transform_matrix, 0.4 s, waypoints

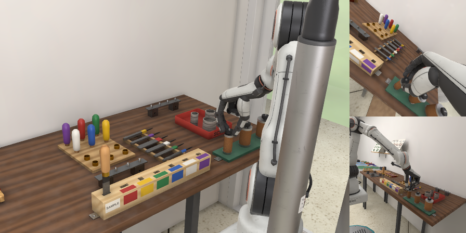R 463 -319 908, 6 2 -100, 99 15 6, 22, tips 21 47 177, 34 90 178, 9 89 178, -14 57 94, -30 56 84. Base. Camera -352 689 1512, 68 -62 -40, -66 -75 4
matrix: -0.150 0.987 0.061 0.463 0.989 0.149 0.015 -0.319 0.006 0.063 -0.998 0.908; gripper: 0.022; thumb: 0.021 0.047 0.177; index: 0.034 0.090 0.178; middle: 0.009 0.089 0.178; ring: -0.014 0.057 0.094; little: -0.030 0.056 0.084
base: 0.000 0.000 0.000

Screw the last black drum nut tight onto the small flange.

matrix: -0.150 0.987 0.061 0.463 0.989 0.149 0.016 -0.319 0.006 0.063 -0.998 0.908; gripper: 0.002; thumb: 0.024 0.079 0.164; index: 0.031 0.074 0.173; middle: 0.008 0.074 0.171; ring: -0.014 0.057 0.090; little: -0.030 0.056 0.081
